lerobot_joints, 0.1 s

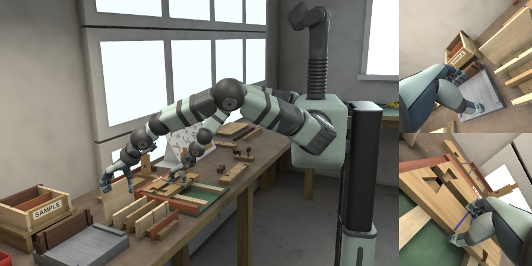R joints 111 -12 21 79 34 3 23, 606 -78 46, 0 0 -100, 95 -30 0, 53, tips 13 6 105, 18 71 105, 3 72 106, -11 72 102. L joints 126 25 15 70 15 -18 -31, 671 323 201, 1 0 -100, -100 2 -1, 64, tips 13 -1 104, 18 -77 105, 3 -77 105, -11 -78 102. Torso joints 798. Base. Camera 169 1245 642, 23 -94 -25, -97 -23 -4
{"right_j1.pos": 111.2, "right_j2.pos": -12.2, "right_j3.pos": 21.3, "right_j4.pos": 79.2, "right_j5.pos": 33.8, "right_j6.pos": 3.1, "right_j7.pos": 23.0, "right_grip.pos": 66, "right_thumb_x.pos": 12.5, "right_thumb_y.pos": 5.9, "right_thumb_z.pos": 104.5, "right_index_x.pos": 17.8, "right_index_y.pos": 71.3, "right_index_z.pos": 105.4, "right_middle_x.pos": 3.0, "right_middle_y.pos": 71.7, "right_middle_z.pos": 105.7, "right_ring_x.pos": -10.7, "right_ring_y.pos": 71.7, "right_ring_z.pos": 101.9, "left_j1.pos": 126.2, "left_j2.pos": 24.8, "left_j3.pos": 15.5, "left_j4.pos": 70.2, "left_j5.pos": 15.3, "left_j6.pos": -18.0, "left_j7.pos": -31.0, "left_grip.pos": 79, "left_thumb_x.pos": 12.7, "left_thumb_y.pos": -1.0, "left_thumb_z.pos": 104.4, "left_index_x.pos": 17.6, "left_index_y.pos": -77.3, "left_index_z.pos": 105.4, "left_middle_x.pos": 3.4, "left_middle_y.pos": -77.2, "left_middle_z.pos": 105.2, "left_ring_x.pos": -10.5, "left_ring_y.pos": -77.8, "left_ring_z.pos": 102.0, "t1.pos": 798.1, "forward.pos": 0.0, "left.pos": 0.0, "turn_left.pos": 0.0}

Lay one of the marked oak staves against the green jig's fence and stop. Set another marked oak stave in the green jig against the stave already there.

{"right_j1.pos": 111.2, "right_j2.pos": -12.2, "right_j3.pos": 21.3, "right_j4.pos": 79.2, "right_j5.pos": 33.8, "right_j6.pos": 3.1, "right_j7.pos": 23.0, "right_grip.pos": 71, "right_thumb_x.pos": 12.5, "right_thumb_y.pos": 3.8, "right_thumb_z.pos": 104.5, "right_index_x.pos": 17.8, "right_index_y.pos": 74.6, "right_index_z.pos": 105.4, "right_middle_x.pos": 3.0, "right_middle_y.pos": 74.9, "right_middle_z.pos": 105.7, "right_ring_x.pos": -10.7, "right_ring_y.pos": 75.9, "right_ring_z.pos": 101.9, "left_j1.pos": 126.2, "left_j2.pos": 24.7, "left_j3.pos": 15.5, "left_j4.pos": 70.2, "left_j5.pos": 15.3, "left_j6.pos": -18.0, "left_j7.pos": -31.0, "left_grip.pos": 79, "left_thumb_x.pos": 13.0, "left_thumb_y.pos": -1.0, "left_thumb_z.pos": 104.3, "left_index_x.pos": 17.5, "left_index_y.pos": -77.2, "left_index_z.pos": 105.3, "left_middle_x.pos": 3.5, "left_middle_y.pos": -77.4, "left_middle_z.pos": 105.2, "left_ring_x.pos": -10.5, "left_ring_y.pos": -78.0, "left_ring_z.pos": 102.0, "t1.pos": 798.0, "forward.pos": 0.0, "left.pos": -0.2, "turn_left.pos": 0.0}
